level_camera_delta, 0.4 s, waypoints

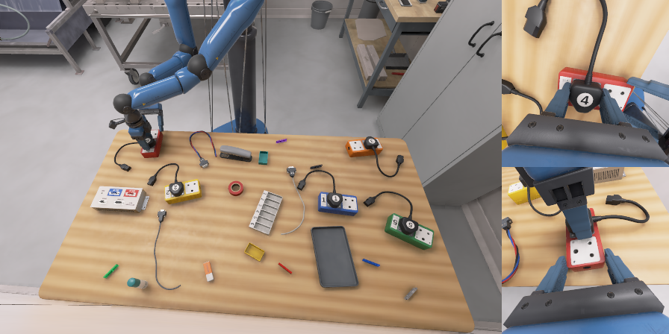R -493 807 725, 3 64 -76, -100 0 -5, 70. L -494 794 641, -4 100 0, -4 0 100, 54. Base. Camera 1701, -2 85 53, 100 3 0

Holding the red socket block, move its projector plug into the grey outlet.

R500500500500501500512 L501501499500500499512 B500500500
